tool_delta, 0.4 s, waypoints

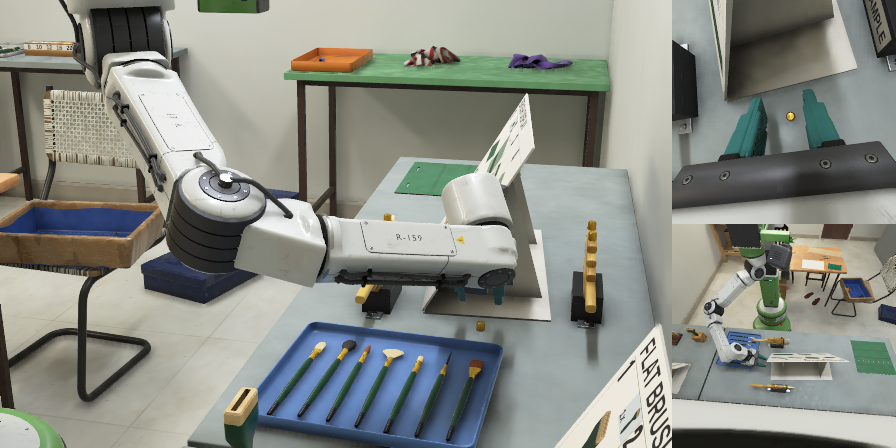R 206 512 1217, 16 75 64, 97 1 -25, 40. Base. Camera 1373, 0 32 95, 100 1 0

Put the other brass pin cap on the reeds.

R473502530499500499484 B500500500
